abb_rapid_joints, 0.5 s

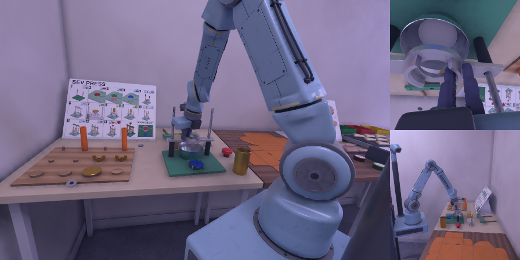R joints -21 27 -29 126 38 22 130, 503 -16 107, 26 -1 -97, -2 100 -1, 10. Torso joints 450. Base. Camera -34 405 351, 72 -62 -30, -62 -77 10
MoveAbsJ [-21.3,26.8,-29.1,126.5,37.6,22.3,129.8], vmax, fine, tool0;
g_MoveTo 10.1;
Set_torso [450.2];
Set_base [0.0,0.0,0.0];

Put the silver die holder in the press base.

MoveAbsJ [-23.4,25.6,-31.9,126.0,34.7,24.8,131.1], vmax, fine, tool0;
g_MoveTo 15.4;
Set_base [0.0,0.1,0.0];
